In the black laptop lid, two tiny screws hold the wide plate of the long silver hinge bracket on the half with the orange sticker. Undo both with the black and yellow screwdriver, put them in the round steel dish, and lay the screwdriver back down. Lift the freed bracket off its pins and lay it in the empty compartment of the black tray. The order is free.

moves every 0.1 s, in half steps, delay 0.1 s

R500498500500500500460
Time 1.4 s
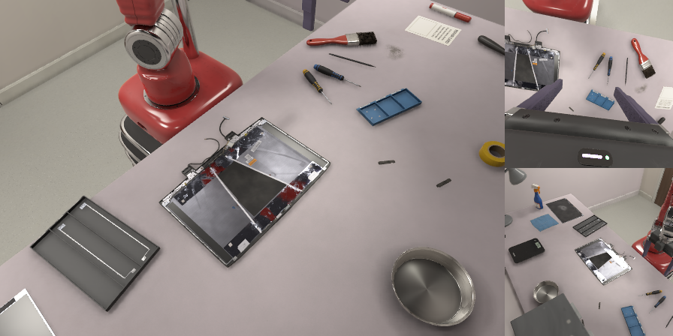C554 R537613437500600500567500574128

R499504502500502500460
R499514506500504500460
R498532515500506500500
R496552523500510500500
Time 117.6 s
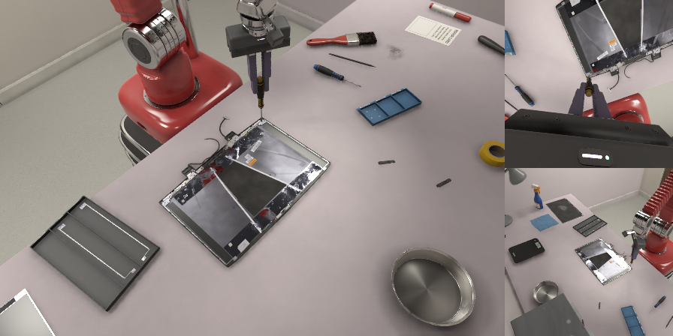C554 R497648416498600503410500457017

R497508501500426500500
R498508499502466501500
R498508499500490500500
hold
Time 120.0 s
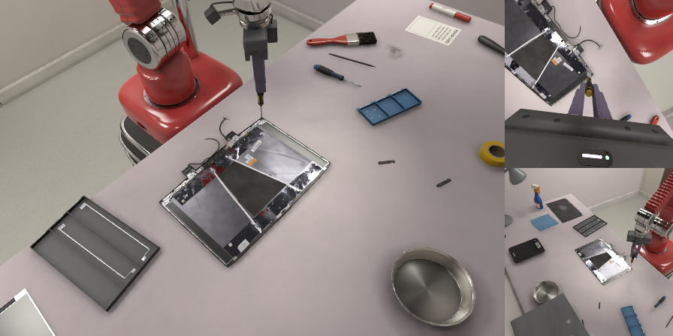C554 R498646416504600499527500596017

R500498500500590500500
R498498499500590500500
R498496499500590500500
R498496499500590500500
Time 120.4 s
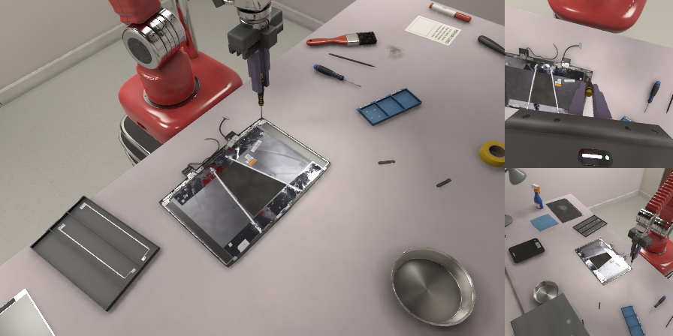C554 R498646415502600498576500565017

R498498499498592499500
R498498499498592499500
R498498499500590500500
R498498499500590500500
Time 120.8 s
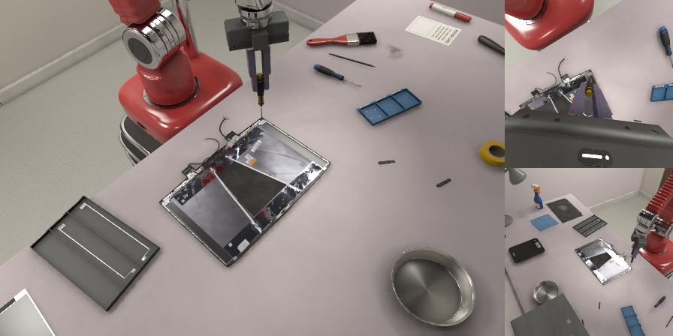C554 R498646415500600496600500502017

R498498499500594500500
R499498502500594500500
R499498502500594500500
R497498501498596499500
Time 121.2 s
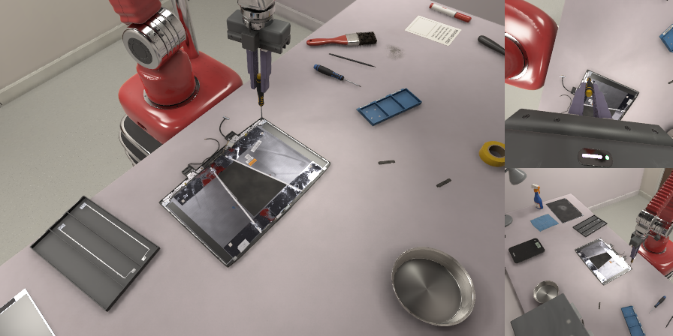C554 R497646415497600497571500430017

R497498501498596499500
R498500503500594500500
R499500502500594500500
R499502502500598500500
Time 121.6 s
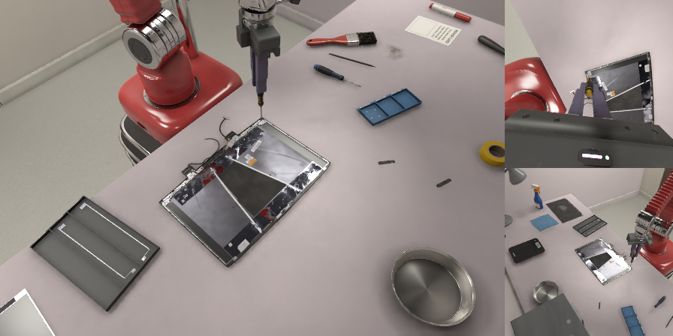C554 R497646415496600499516500401017

R499502502500590500500
R499504502500554500500
R500504500
R500504500
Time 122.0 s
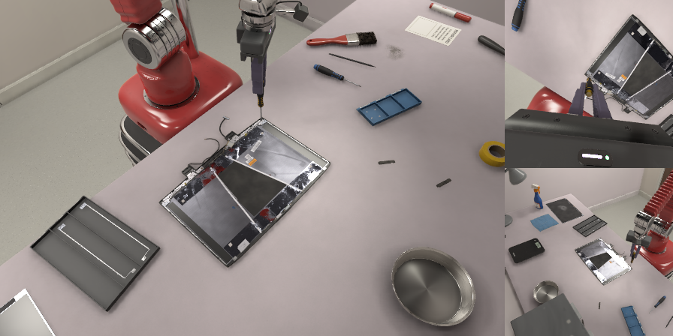C554 R497648416496600501474500403017

R500504500
hold
hold
hold
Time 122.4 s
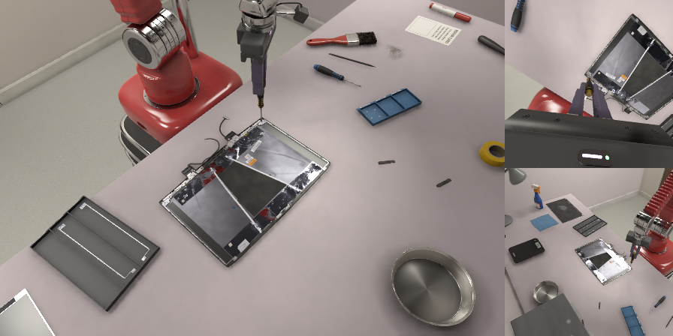C554 R497648416496600501474500403017

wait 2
R500502500
R500504500498494499500
R501504498500458500500
R499504497500420500500
R501504498500404500500
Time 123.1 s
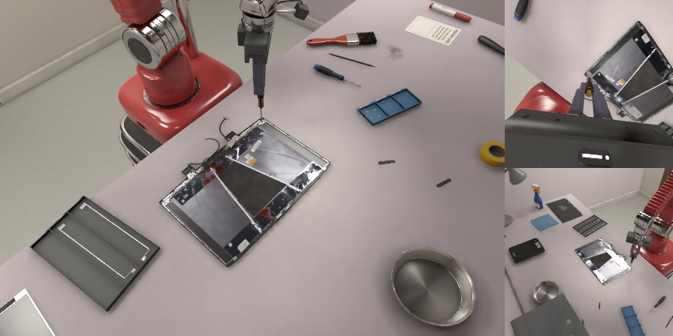C554 R497648415496600500504500400017

R499504497498400499500
R501502498500400500500
R501502498500402500500
R501504498500404500500
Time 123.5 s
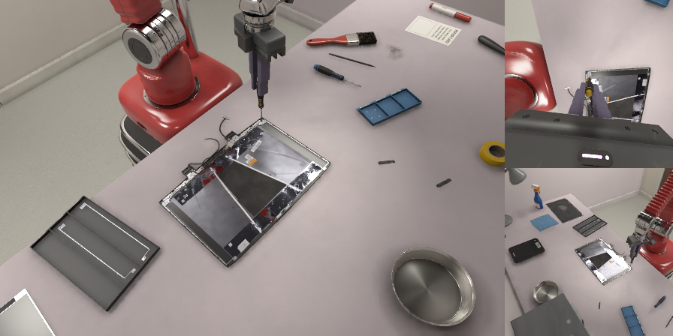C554 R497648415497600498570500428017

R501504498500404500500
R503502499500404500500
R502502501498404499500
R502504501499406497500
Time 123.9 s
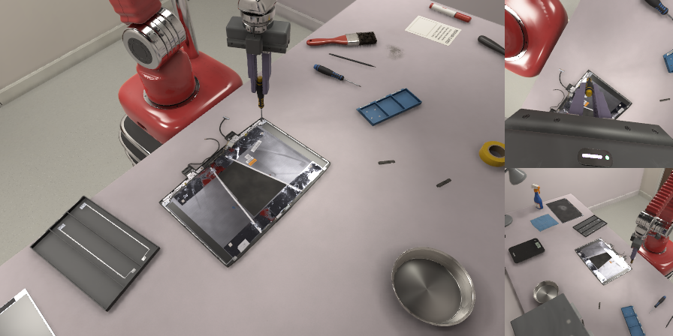C554 R498648415499600496600500491017

R502504501501408498500
R503504499500408500500
R502504501500408500500
R502504501501408498500
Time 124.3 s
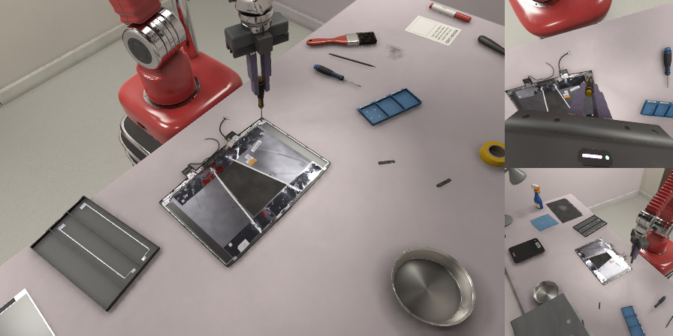C554 R498648415502600497578500563017

R501504503501408498500
R501504503500408500500
R501504503500406500500
R501504503501406498500
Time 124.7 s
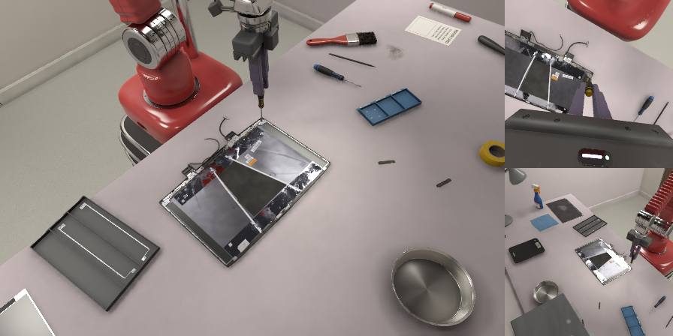C554 R498648415503600499528500596017

R501504503501408498500
R500504504500408500500
R500504504500408500500
R498504503501408498500
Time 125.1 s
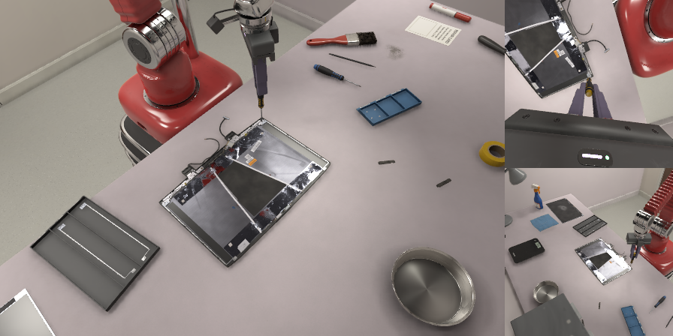C554 R498648416503600501461500592017

R499504502503406499500
R499504502502404501500
R498504503500404500500
R496504502501404498500
